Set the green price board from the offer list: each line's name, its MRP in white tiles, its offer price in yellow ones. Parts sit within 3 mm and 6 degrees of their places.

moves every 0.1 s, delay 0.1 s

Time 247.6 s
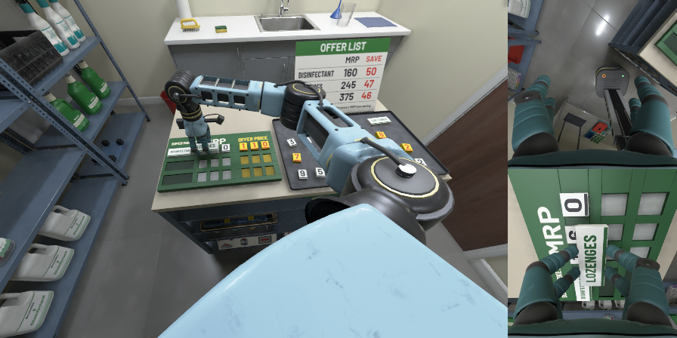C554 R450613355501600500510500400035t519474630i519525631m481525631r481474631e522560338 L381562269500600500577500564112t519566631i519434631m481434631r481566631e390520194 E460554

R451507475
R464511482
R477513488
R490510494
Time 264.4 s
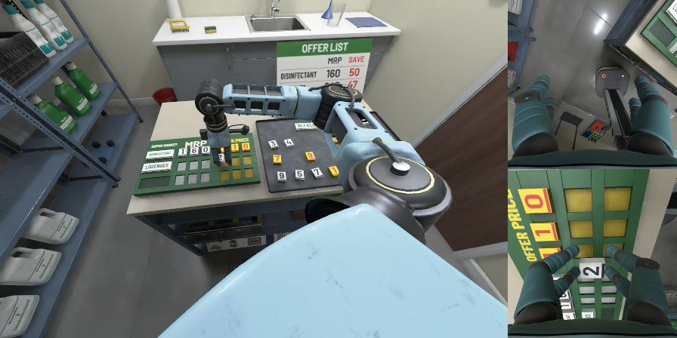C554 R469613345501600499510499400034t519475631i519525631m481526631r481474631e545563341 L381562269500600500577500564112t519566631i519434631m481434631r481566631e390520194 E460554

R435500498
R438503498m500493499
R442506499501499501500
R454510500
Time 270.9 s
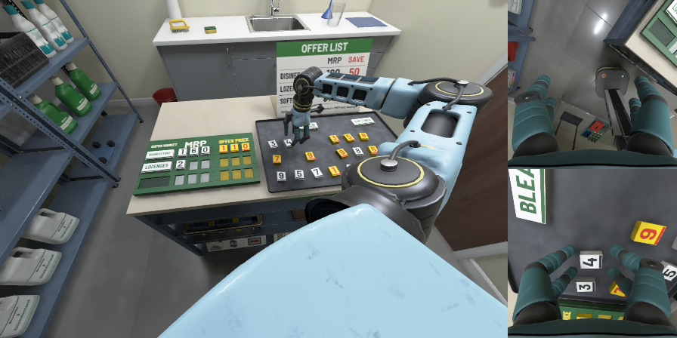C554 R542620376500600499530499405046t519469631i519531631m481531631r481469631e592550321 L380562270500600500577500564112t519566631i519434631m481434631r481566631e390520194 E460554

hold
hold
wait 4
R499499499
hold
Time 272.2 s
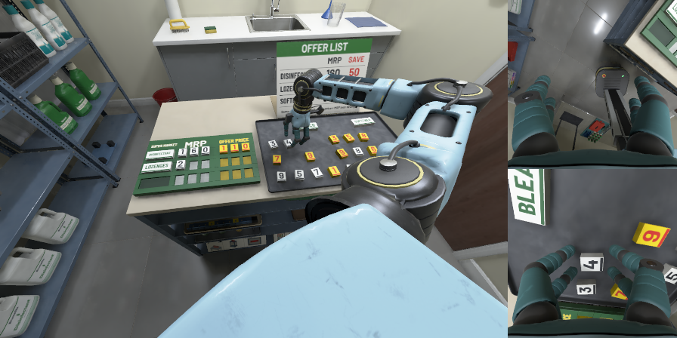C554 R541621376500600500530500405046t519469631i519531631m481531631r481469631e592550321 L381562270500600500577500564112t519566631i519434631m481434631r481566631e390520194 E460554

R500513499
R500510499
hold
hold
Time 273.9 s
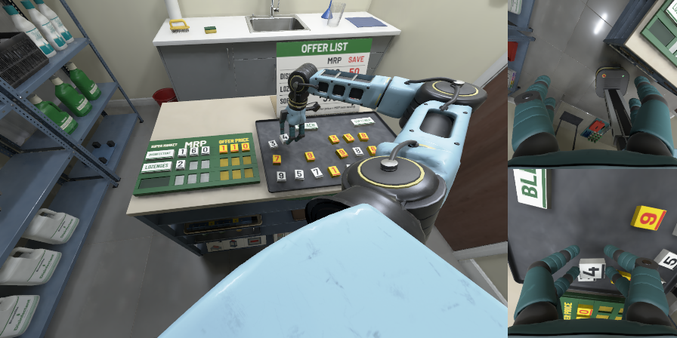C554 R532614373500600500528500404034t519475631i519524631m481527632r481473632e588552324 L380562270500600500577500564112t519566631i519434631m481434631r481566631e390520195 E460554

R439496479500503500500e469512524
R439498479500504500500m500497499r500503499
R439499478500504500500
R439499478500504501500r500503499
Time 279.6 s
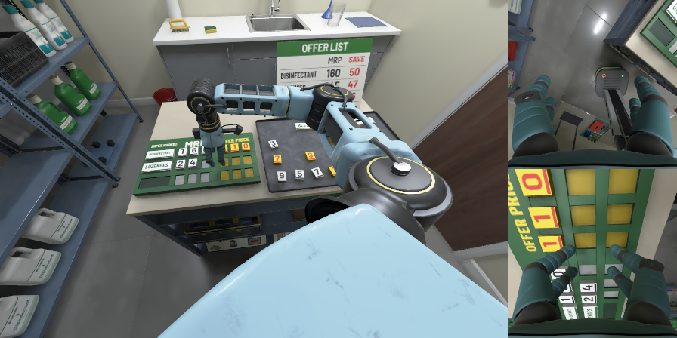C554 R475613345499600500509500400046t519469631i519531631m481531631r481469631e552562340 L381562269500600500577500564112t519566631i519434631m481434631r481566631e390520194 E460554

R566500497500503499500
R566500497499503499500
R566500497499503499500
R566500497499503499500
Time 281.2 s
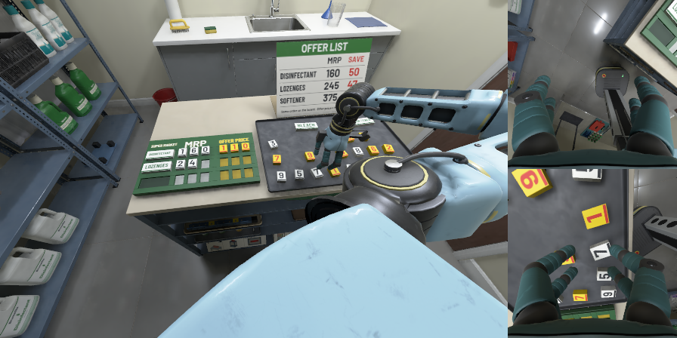C554 R563613342499600500492500400046t519469631i519531631m481531631r481469631e608535287 L380562270500600500577500564112t519566631i519434631m481434631r481566631e390520195 E460554

R564502496500503499500e502496467
R561506496
R555511496500502499500
R543516497
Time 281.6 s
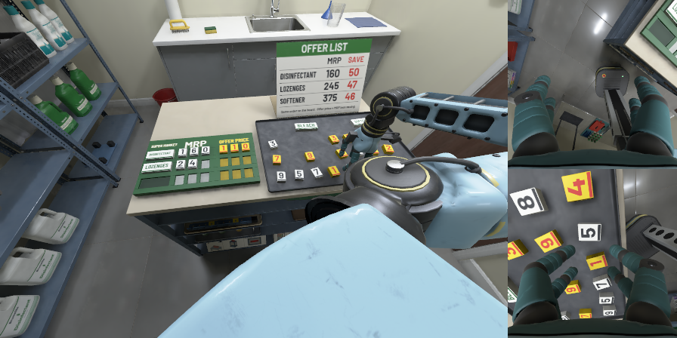C554 R585614341499600500489500401046t519469631i519531631m481531631r481469631e609533274 L380562270500600500577500564112t519566631i519434631m481434631r481566631e390520195 E460554

R528518498
R514515499
R505509499
hold
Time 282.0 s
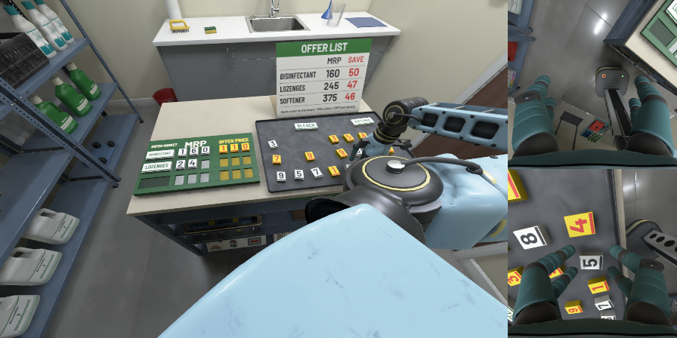C554 R595620341500600500488500401046t519469631i519531631m481531631r481469631e609533272 L380562270500600500577500564112t519566631i519434631m481434631r481566631e390520195 E460554

hold
hold
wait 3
R499499499
hold
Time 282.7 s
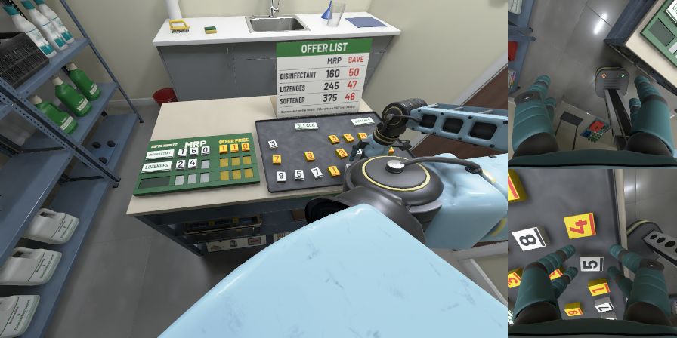C554 R595621341500600500488500401046t519469631i519531631m481531631r481469631e609533273 L380562270500600500577500564112t519566631i519434631m481434631r481566631e390520195 E460554

hold
hold
R500503499
R499506499500501500500
R500511499
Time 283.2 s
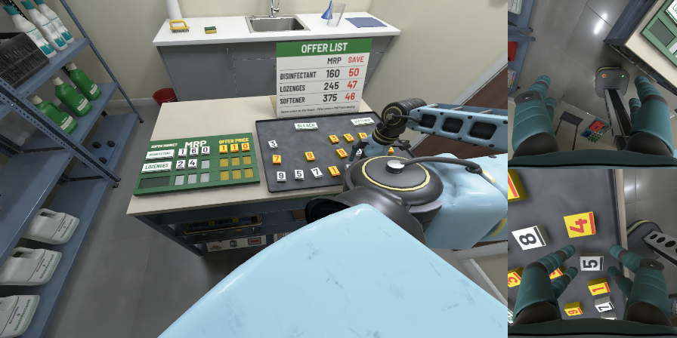C554 R595621341500600500488500401046t519469631i519531631m481531631r481469631e609534274 L380562270500600500577500564112t519566631i519434631m481434631r481566631e390520195 E460554

R500512499
R500509499e501505502
hold
R500501499
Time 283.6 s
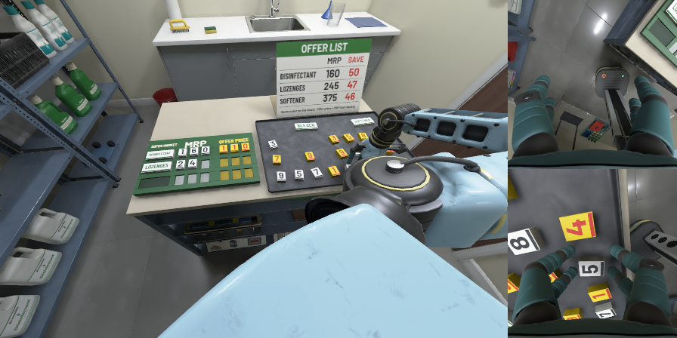C554 R594625341500600500488500401046t519469631i519531631m481531631r481469631e609535275 L380562270500600500577500564112t519566631i519434631m481434631r481566631e390520195 E460554

hold
hold
Rt500505500i500495500m500495500r500505500
hold
Ri500495500m500495500
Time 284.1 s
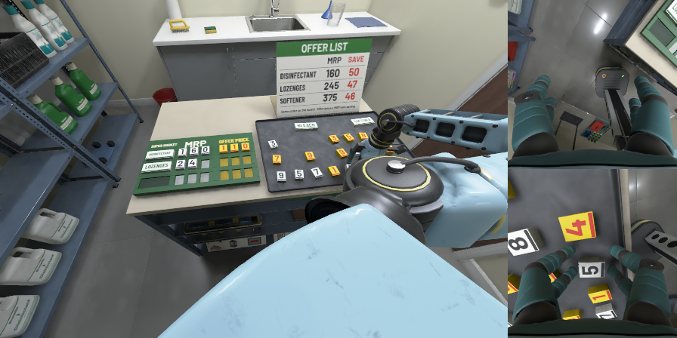C554 R595625341500600500488500401045t519470631i519531631m481530631r481470631e609535275 L380562270500600500577500564112t519566631i519434631m481434631r481566631e390520195 E460554

Rt500507499i500489498m500488498r500511498
R500498499t500514496i500478493m500477493r500522493
R500490499t500499500i500501500m500499500r500501500
R497481499t500495501i500507502
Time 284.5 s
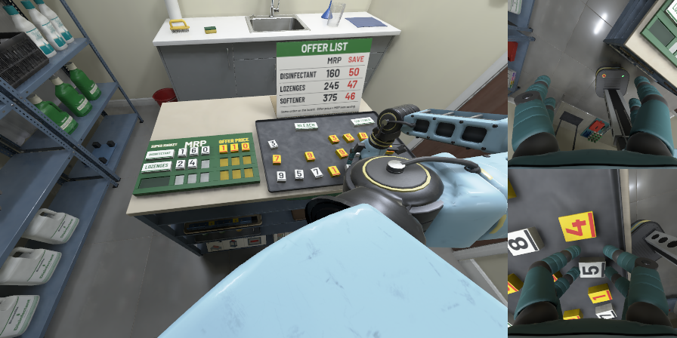C554 R594625341500600500488500401017t519482629i519515628m481525631r481474631e609534274 L380562270500600500577500564112t519566631i519434631m481434631r481566631e390520195 E460554

R486473499
R472470500500499500500
R455475501500498500500r500502500
R443483502r500503500e500502518
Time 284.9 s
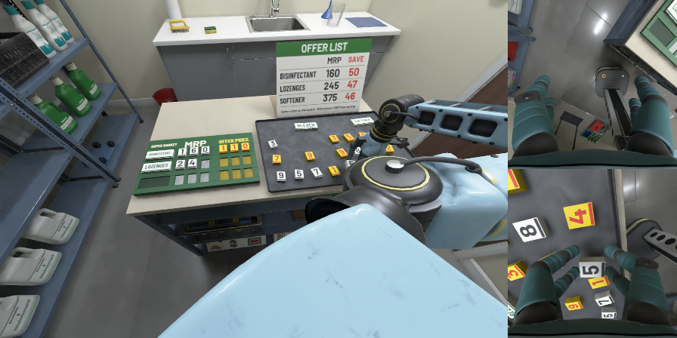C554 R588616341500600500488500401034t519475631i519525631m481527631r481473631e608532274 L380562270500600500577500564112t519566631i519434631m481434631r481566631e390520195 E460554

R437492502500497501500m500498499e500506527
R435497502500497501500e499509535
R434499502500496501500m500497499r500503500e497511541
R434500501500497501500
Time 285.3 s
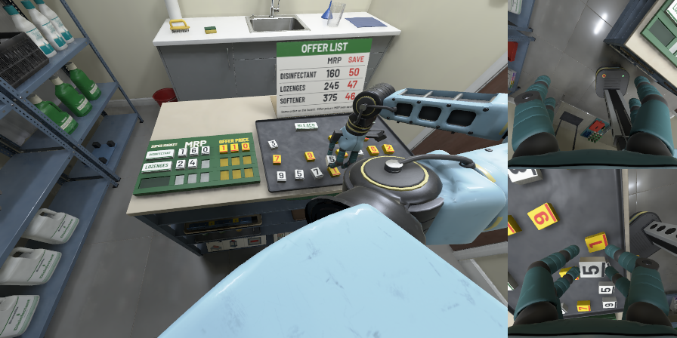C554 R566613342501600500492500400034t519475631i519525631m481527631r481473631e608534285 L380562270500600500577500564112t519566631i519434631m481434631r481566631e390520195 E460554

R434499501500496501500
R434499502500496501500r500504499
R433499502500496501500m500496499
R434500502500496501500
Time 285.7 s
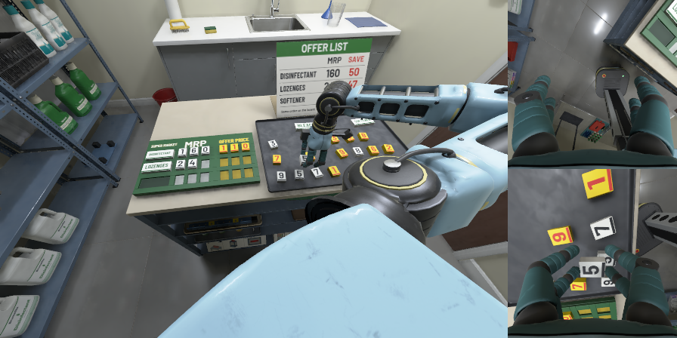C554 R546613343501600500496500400034t519475631i519525631m481527631r481473632e605539299 L380562270500600500577500564112t519566631i519434631m481434631r481566631e390520195 E460554

R434500502500496501500r500504499
R434500502501496501500m500496500
R434499501501496501500
R434499501501496501500m500495500
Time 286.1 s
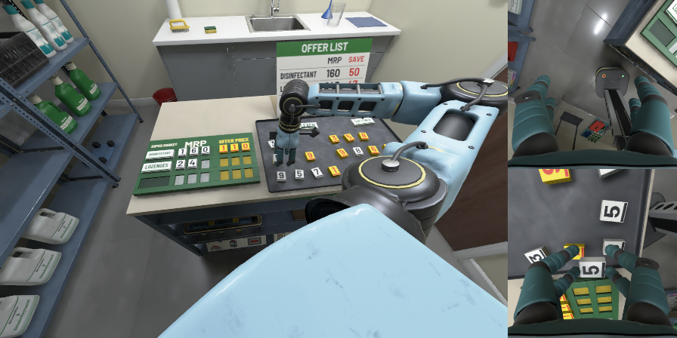C554 R520613345500600500501500400034t519475631i519525631m481527631r481474631e590551323 L380562270500600500577500564112t519566631i519434631m481434631r481566631e390520194 E460554

R434499502500496501500r500505499e443525539
R434499502500496501500m500495499e438520534
R434499502501496501500
R434499502501496501500m500495499
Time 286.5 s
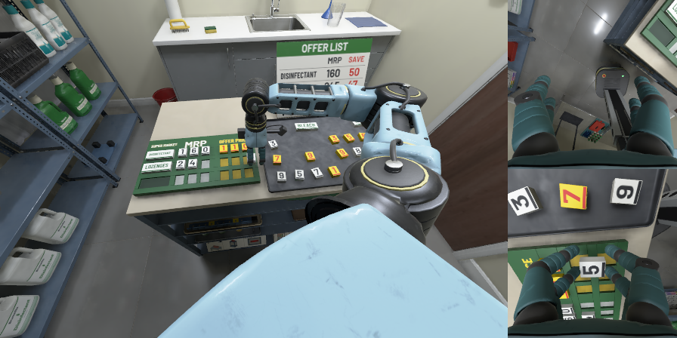C554 R496613346500600499506499400034t519475631i519525631m481527632r481474631e569559336 L381562270500600500577500564112t519566631i519434631m481434631r481566631e390520194 E460554

R434500501501497501500m500494499
R435501502501497501500
R439504502m500494498
R447507502501498501500
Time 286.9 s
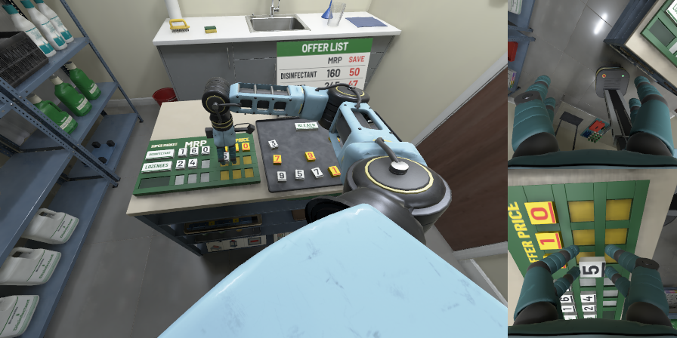C554 R476613347500600499509499400034t519475631i519525631m481526632r481474631e552562340 L381562269500600500577500564112t519566631i519434631m481434631r481566631e390519194 E460554

R461511501
R476513501r500506498
R489510501
hold
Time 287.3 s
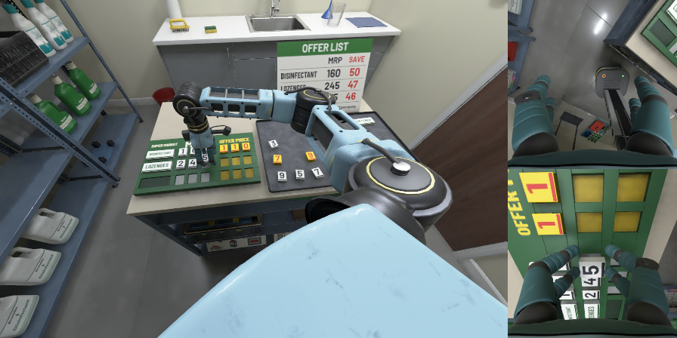C554 R460617347500600500511500401034t519475631i519525631m481526631r481474631e536565340 L381562269500600500577500564112t519566631i519434631m481434631r481566631e391519194 E460554

Rm500494499
Rr500506499
R501500500500500500500
Rm500493499
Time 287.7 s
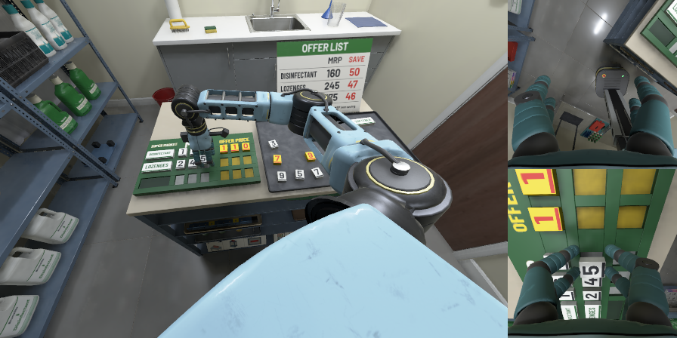C554 R459617347500600500511500401034t519475631i519525631m481526631r481474631e535565340 L381562269500600500577500564112t519566631i519434631m481434631r481566631e390519194 E460554

hold
Rr500507499
R501500499t500498500i500502500m500495499r500505499
R502503499
R503507500
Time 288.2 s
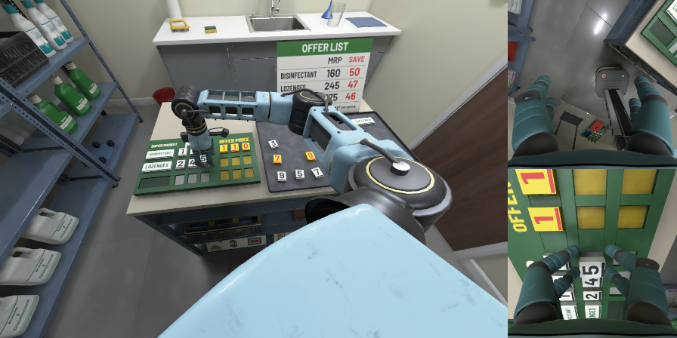C554 R459618348500600500511500401037t519473631i519526631m481526631r481474631e535565340 L381562269500600500577500564112t519566631i519434631m481434631r481566631e390519194 E460554

R503507500m500496499
R502506500
R501506500
R501507499r500504499
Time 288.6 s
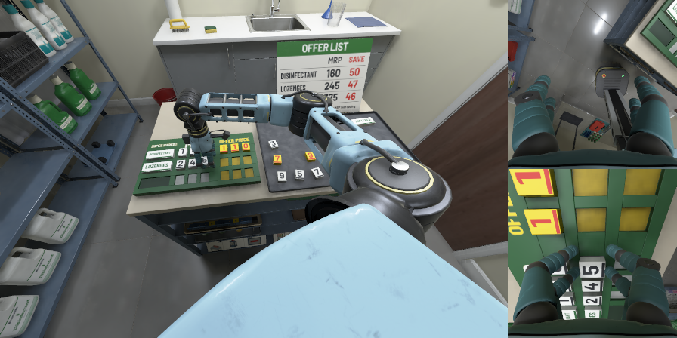C554 R459620348500600500511500401038t519473631i519527631m481526631r481474631e536566340 L381562269500600500577500564112t519566631i519434631m481434631r481566631e390519194 E460554

R501505499
hold
Rm500496499
hold
Rm500497499
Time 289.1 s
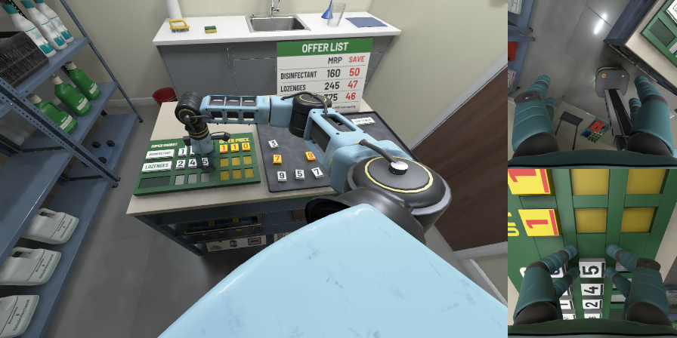C554 R459622348500600500511500401038t519473631i519527631m481527631r481474631e536567340 L381562269500600500577500564112t519566631i519434631m481434631r481566631e390519194 E460554

hold
hold
hold
R502499500m500497499r500503500
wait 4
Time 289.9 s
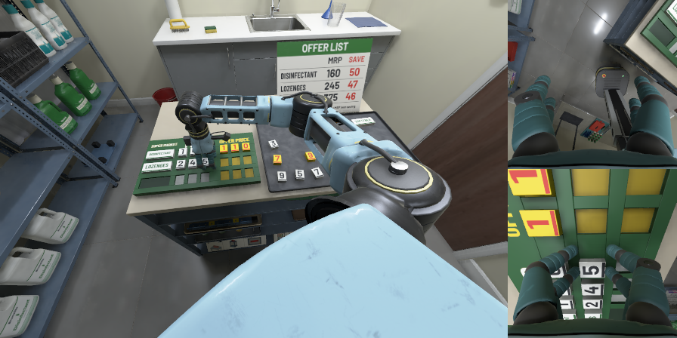C554 R460622348500600500511500401038t519473631i519527631m481527631r481473631e536567340 L381562269500600500577500564112t519566631i519434631m481434631r481566631e390519194 E460554

Rt500496501i500504500m500502500r500498500
R501500499t500496500m500503500r500497499
Rm500504500r500496499
Rr500497500
hold
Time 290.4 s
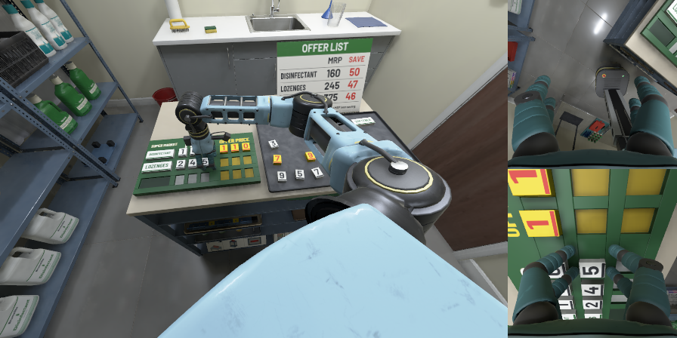C554 R460622348500600500511500401046t519469631i519531631m481530631r481470631e536567340 L381562269500600500577500564112t519566631i519434631m481434631r481566631e390519194 E460554

hold
R501499500r500499500
R501498500
R501495500
R501490499
R503485499
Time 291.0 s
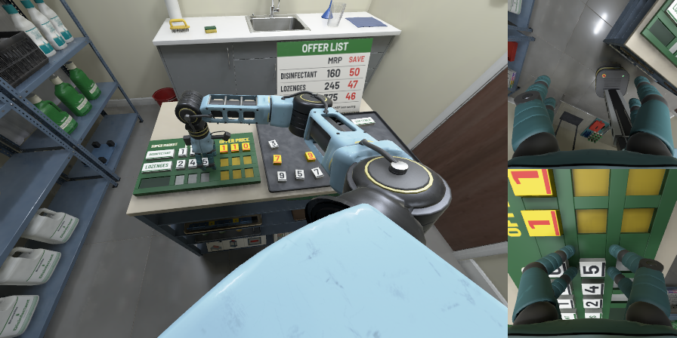C554 R460621348500600500511500401046t519469631i519531631m481531631r481469631e536566340 L381562269500600500577500564112t519566631i519434631m481434631r481566631e390519194 E460554

R507482499
R518483498
R532484497
R545487497500499500500
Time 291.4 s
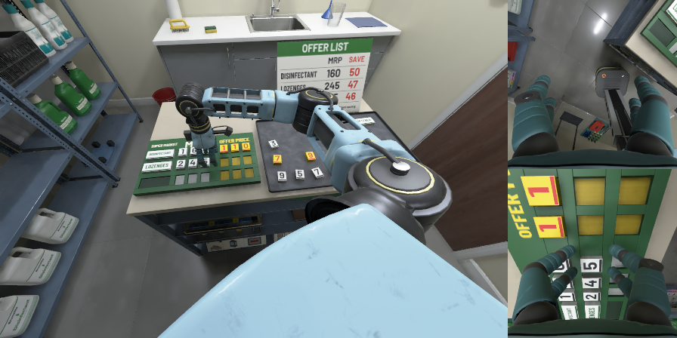C554 R465615347500600500511500401046t519469631i519531631m481531631r481469631e542564341 L381562269500600500577500564112t519566631i519434631m481434631r481566631e391520194 E460554

R556492497
R562496496
R564499495499499499500
R564499495499498499500
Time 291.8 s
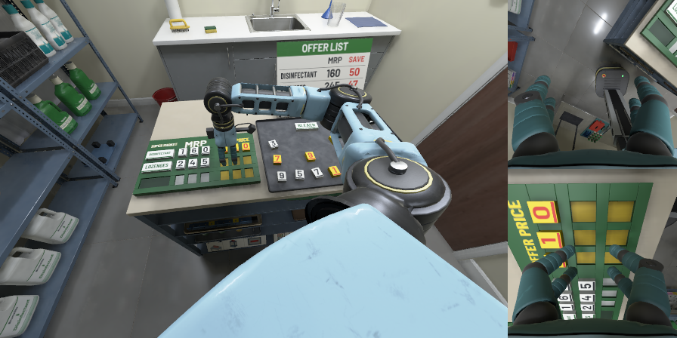C554 R485612346499600501512501401046t519469631i519531631m481531631r481469631e561561338 L381562269500600500577500564112t519566631i519434631m481434631r481566631e390520194 E460554

R564500495
R564500495499498499500
R564500495
R564500495500498499500
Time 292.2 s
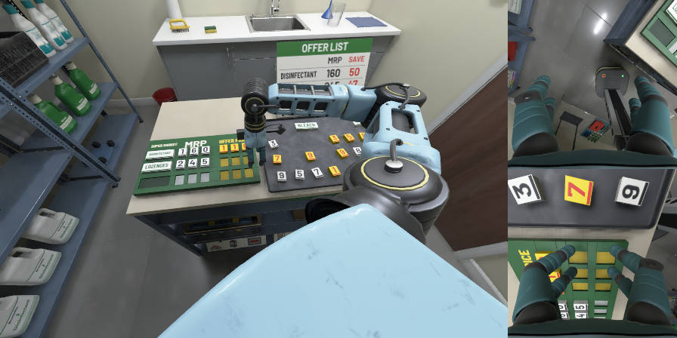C554 R504612345499600500514500401046t519469631i519531631m481531631r481469631e577557332 L381562270500600500577500564112t519566631i519434631m481434631r481566631e390520194 E460554

R564500495
R564500495500498499500
R564500495499498499500
R563500495499498499500e533473448
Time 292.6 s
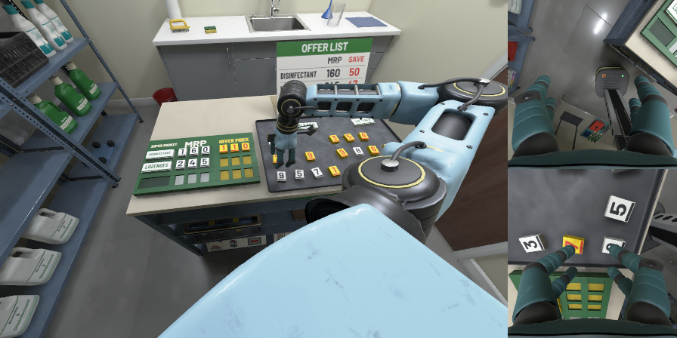C554 R529613343500600500517500401046t519469631i519531631m481531631r481469631e598544313 L380562270500600500577500564112t519566631i519434631m481434631r481566631e390520195 E460554

R563500495e528477446
R563499495500498500500
R563499495
R563500495
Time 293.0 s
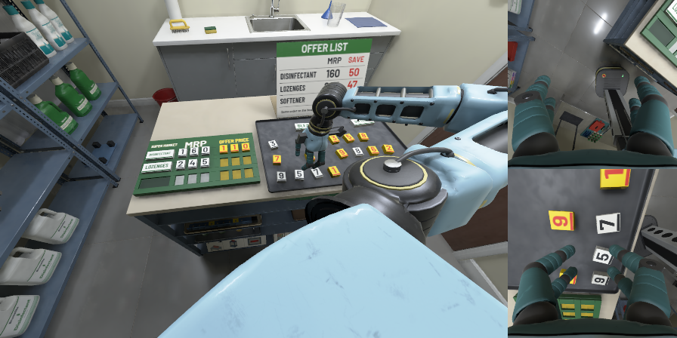C554 R551613342499600500519500402046t519469631i519531631m481531631r481469631e607537293 L380562270500600500577500564112t519566631i519434631m481434631r481566631e390520195 E460554

R563502495500499499500
R559506496
R553512496500499499500
R541516497e501499484
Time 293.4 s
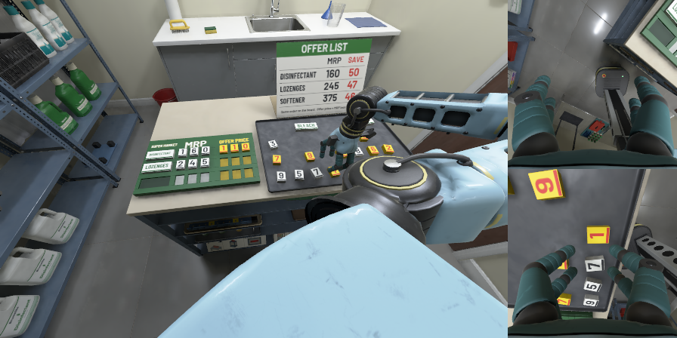C554 R570615341499600500520500402046t519469631i519531631m481531631r481469631e608533282 L380562270500600500577500564112t519566631i519434631m481434631r481566631e390520195 E460554

R526518497e501503494
R513514498
R505508498
hold
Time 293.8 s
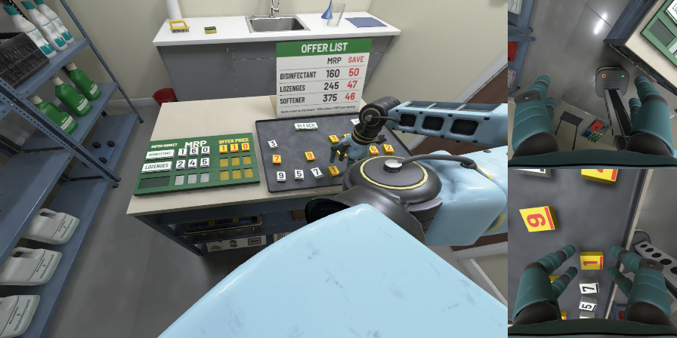C554 R579620340500600500520500402046t519469631i519531631m481531631r481469631e609533278 L380562270500600500577500564112t519566631i519434631m481434631r481566631e390520195 E460554

hold
R500499499
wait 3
R499500499
hold
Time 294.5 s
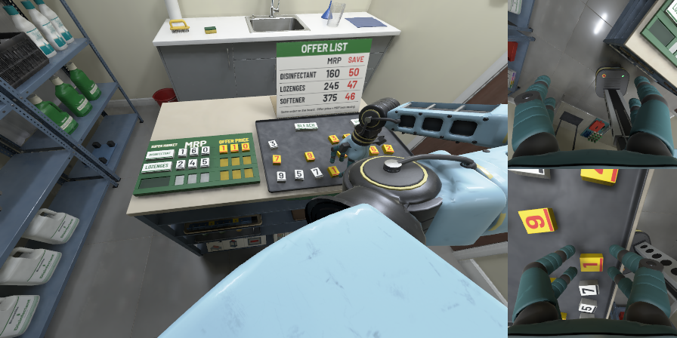C554 R579621340500600500520500402046t519469631i519531631m481531631r481469631e609533278 L380562270500600500577500564112t519566631i519434631m481434631r481566631e390520195 E460554

hold
R500499499
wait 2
R501502500
R502506500
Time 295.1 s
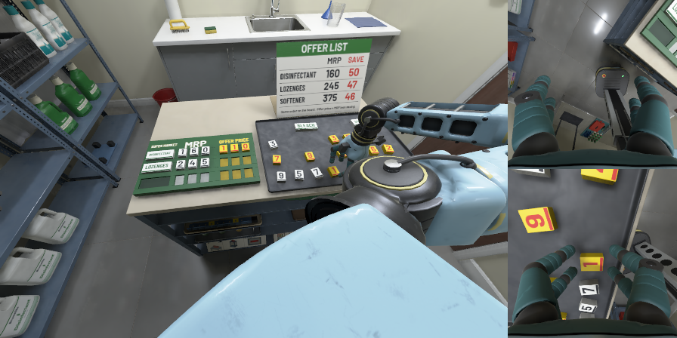C554 R579621340500600500520500402046t519469631i519531631m481531631r481469631e609533278 L380562270500600500577500564112t519566631i519434631m481434631r481566631e390520195 E460554

R501511500
R501513499
R500509499
R500504499
